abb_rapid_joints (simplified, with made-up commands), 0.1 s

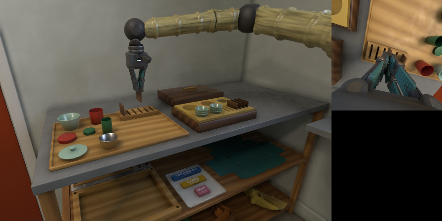R joints 107 50 70 90 101 83 -104, 823 -343 144, 1 0 -100, 63 77 1, 5. Torso joints 597. Camera 380 364 349, 38 -85 -36, -92 -40 -1
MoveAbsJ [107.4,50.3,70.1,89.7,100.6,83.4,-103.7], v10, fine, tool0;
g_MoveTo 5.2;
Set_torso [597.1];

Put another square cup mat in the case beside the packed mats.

MoveAbsJ [109.4,56.2,70.4,97.1,100.1,85.3,-101.9], v400, fine, tool0;
g_MoveTo 0.0;
Set_torso [598.5];
